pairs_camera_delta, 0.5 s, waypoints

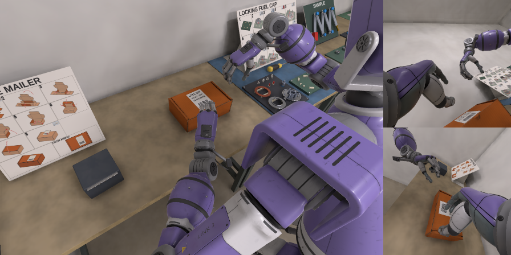R 179 -192 816, -5 64 76, -95 21 -24, 47, tips 15 15 125, 21 78 126, 4 78 125, -12 78 121. L 65 -60 738, 5 -51 86, -5 86 51, 24, tips 15 -20 124, 15 -74 125, 6 -44 74, -10 -41 65. Base. Camera 1520, 3 -64 -77

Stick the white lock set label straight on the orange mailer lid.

R: position x=+30 y=-9 z=-11 rotation rx=-0.3 ry=+0.5 rz=+0.3 grip=+15 thumb thumb_x=+1 thumb_y=-9 thumb_z=+0 index index_x=+0 index_y=+9 index_z=+0 middle middle_x=+0 middle_y=+9 middle_z=+0 ring ring_x=+0 ring_y=+9 ring_z=+0 | L: position x=-19 y=-2 z=-25 rotation rx=+0.1 ry=+0.0 rz=+0.0 grip=+11 thumb thumb_x=+0 thumb_y=+9 thumb_z=+0 index index_x=+0 index_y=-9 index_z=+0 middle middle_x=+0 middle_y=+0 middle_z=+0 ring ring_x=+0 ring_y=+0 ring_z=-1 | base forward=+0 left=+0 turn_left=+0.0
